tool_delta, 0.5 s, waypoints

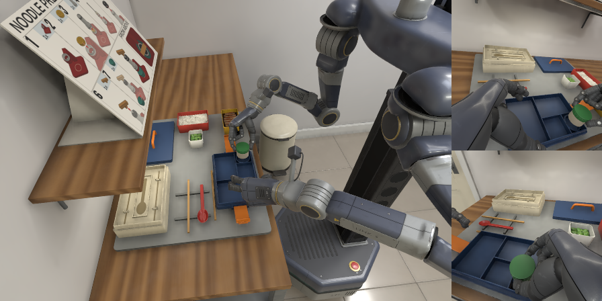R 24 651 651, 5 77 -64, -99 -2 -10, 25, tips 16 18 124, 16 73 126, 6 45 63, -10 43 56, -22 42 51. L 42 615 481, -7 64 76, 100 0 9, 88, tips 15 5 125, 24 -98 126, 6 -98 126, -10 -40 66, -22 -39 59. Base. Camera 1534, -4 72 70, 100 5 0

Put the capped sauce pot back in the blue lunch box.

R481500522500499500485t500522495i502479494m500500500r500500500l500500500 Lm500500500r500500500l500500500 B500500500
